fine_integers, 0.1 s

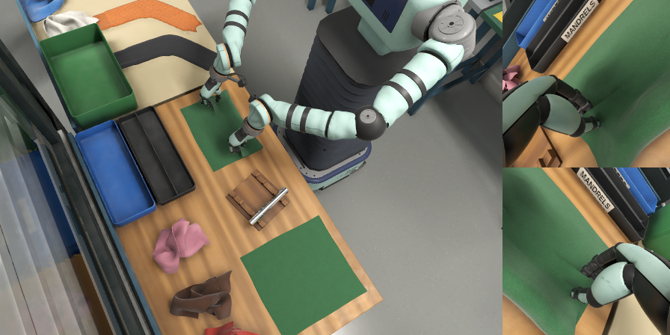R 566 -96 822, -22 0 -98, 98 0 -22, 11, tips 13 27 105, 18 51 105, 3 51 105. L 568 93 822, -21 0 -98, -98 1 21, 3, tips 13 -32 104, 17 -47 105, 4 -47 105. Base. Camera 900 562 1938, -27 -31 -91, -87 49 8
56649,-9637,82203,-21077,-21037,2330,1094,1297,2730,10466,1767,5101,10492,347,5068,10527,56759,9290,82179,21005,-21161,-2289,312,1298,-3155,10449,1729,-4730,10516,351,-4724,10472,0,0,0

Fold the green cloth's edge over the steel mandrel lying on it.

57222,-9624,82227,-21243,-21171,2033,1552,1297,2437,10461,1768,5409,10491,348,5434,10522,57290,9320,82312,21158,-21322,-1962,1136,1289,-2624,10450,1731,-5245,10505,351,-5207,10525,6,-4,-4
